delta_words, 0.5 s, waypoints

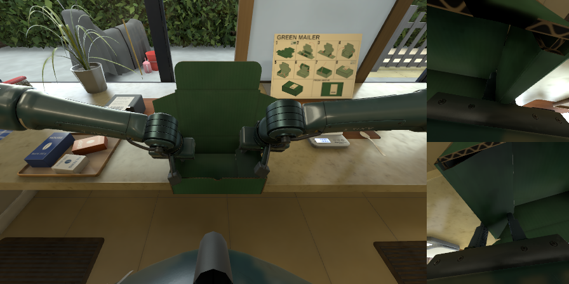R 115 355 362, -7 86 51, -100 -8 0, 39. L -107 393 365, -1 88 48, -100 -2 1, 9. Base. Head 0 42. Camera 1336, 0 67 75, 100 0 0

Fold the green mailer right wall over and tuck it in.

R right 11 down 31 away 1 tipright 8 close 18 L left 1 down 10 away 2 tipaway 1 tipleft 2 close 9 B500500500
